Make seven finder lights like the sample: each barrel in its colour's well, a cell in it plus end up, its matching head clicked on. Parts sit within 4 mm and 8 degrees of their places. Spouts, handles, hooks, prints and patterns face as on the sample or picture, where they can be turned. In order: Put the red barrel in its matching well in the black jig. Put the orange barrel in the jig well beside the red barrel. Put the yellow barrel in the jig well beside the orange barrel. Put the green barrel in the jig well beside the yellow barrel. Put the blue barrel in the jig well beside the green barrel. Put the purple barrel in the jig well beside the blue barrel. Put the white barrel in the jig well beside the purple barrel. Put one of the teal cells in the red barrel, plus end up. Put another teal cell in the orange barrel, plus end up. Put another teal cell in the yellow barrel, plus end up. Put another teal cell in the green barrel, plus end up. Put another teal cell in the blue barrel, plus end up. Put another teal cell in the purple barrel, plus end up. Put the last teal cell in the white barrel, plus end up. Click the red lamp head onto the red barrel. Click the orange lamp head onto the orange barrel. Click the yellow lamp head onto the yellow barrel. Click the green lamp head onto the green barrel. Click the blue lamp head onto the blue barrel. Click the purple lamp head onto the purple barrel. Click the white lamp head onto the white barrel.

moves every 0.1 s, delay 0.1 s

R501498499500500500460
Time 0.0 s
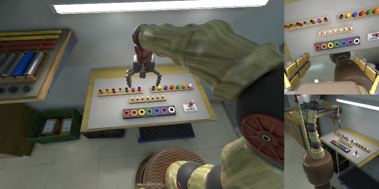C556 R504628354500600499600500497132e543525263

R498500501500495500460
R493503504500488500460
R484510510500482500500
R476517516500480501500
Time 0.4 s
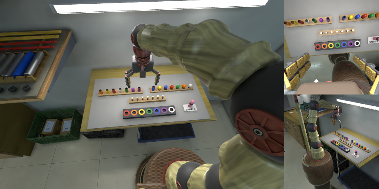C556 R502629356500600499600500507130e542526265

R472524519500480501460
R471526520501480501460
R471526519501480501460
R471526518501480501460
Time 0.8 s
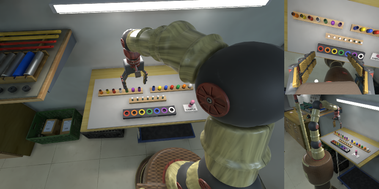C556 R491639364500600499594500535099e536529276

R471526518501480501460
R471526519501480501460
R470526520500480501462
R470526520500480501500
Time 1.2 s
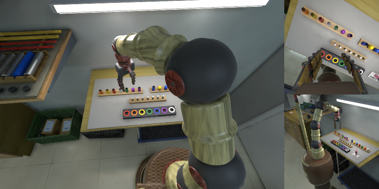C556 R480649371500600499582500557066e527535288

R470526520501480501500
R471526519501480501500
R471526519501481501500
R471526520501481501500
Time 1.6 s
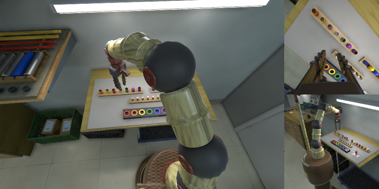C556 R468661379500600498563501578038e518544299

R471526520501480501500
R471527519501480501500
R473528518501480501500
R475529516501480501500
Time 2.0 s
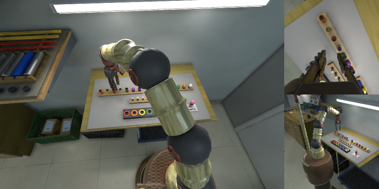C556 R456672387500600498539502592038e509555310

R480527514501480501500
R485524510501480501500
R492518506501480501500
R496513502501480501500
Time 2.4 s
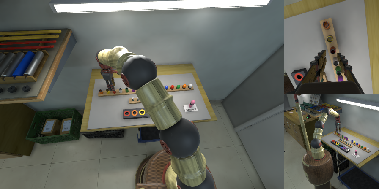C556 R446685393500600498508502600038e502567317

R499506500501485501500
R501502499
hold
R501498499500500500500
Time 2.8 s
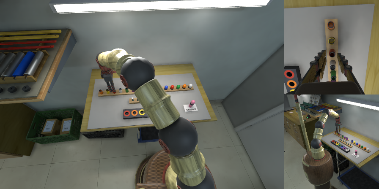C556 R446688394500600499491501600038e500569318

R501498499
hold
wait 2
R502497498
R502496497
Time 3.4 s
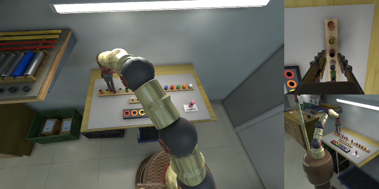C556 R446688394500600499491501600038e500569318

hold
R502497498
hold
hold
R501498499
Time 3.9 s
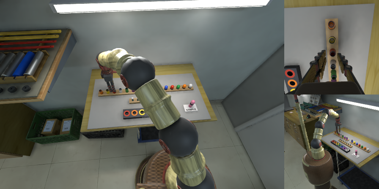C556 R446688394500600499491501600038e500569318

R500500501
R500503502
R500509502
R501514500
R501517499
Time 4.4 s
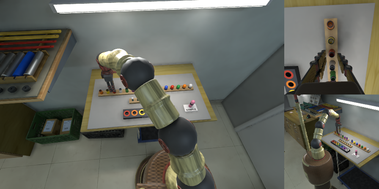C556 R446689395500600499491501600038e500571319

R502516499501500500462
R502511498
R501504498
hold
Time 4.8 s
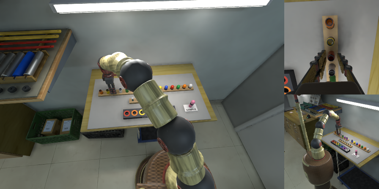C556 R446697395500600499491501600038e499574320

R501498499
hold
hold
hold
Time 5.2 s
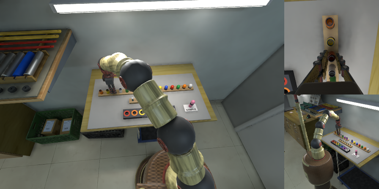C556 R446697395500600499491501600023e499574321

hold
hold
R501487498
R503477495
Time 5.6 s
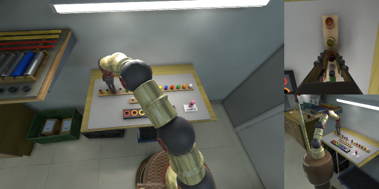C556 R446697395500600499491501600023e499574321

R512475480
R523485462
R530493452
R531496450
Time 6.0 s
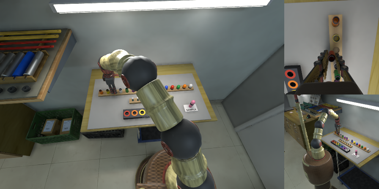C556 R450691387500600500491500600022e503564314

R530499451
R529500452
R529500452
R529500452
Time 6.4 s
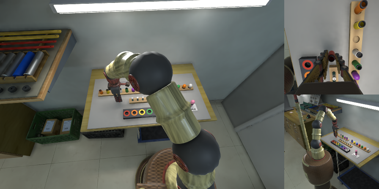C556 R461690369500600500491500600022e510553303

R527499455
R524499462
R517499473
R511499483
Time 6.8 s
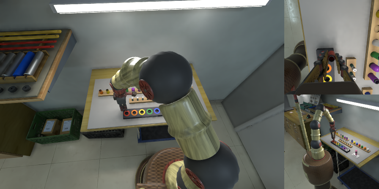C556 R472690351500600500491500600022e516545293

R505498492
hold
hold
hold
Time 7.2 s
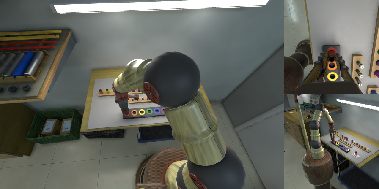C556 R475691347500600499491501600022e518544291

R501498499
hold
R501500499
R501502499
R501507499
R501510499
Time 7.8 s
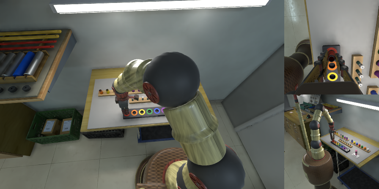C556 R475691347500600499491501600022e517544291

R502513498
R501511498
R501507498
R501501499
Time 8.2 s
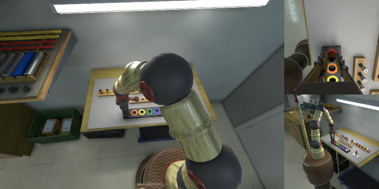C556 R475697347500600499491501600022e516546293

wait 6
R501499499
hold
hold
R501499499500500500513
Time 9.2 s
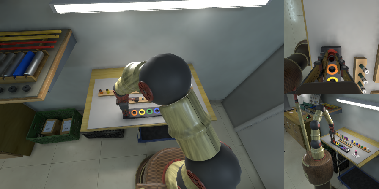C556 R475697347500600499491501600022e515547294

hold
hold
hold
hold
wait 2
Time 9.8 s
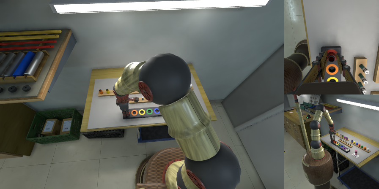C556 R475698347500600499491501600034e515547294

hold
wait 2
R500486499
R500473500
R495459504
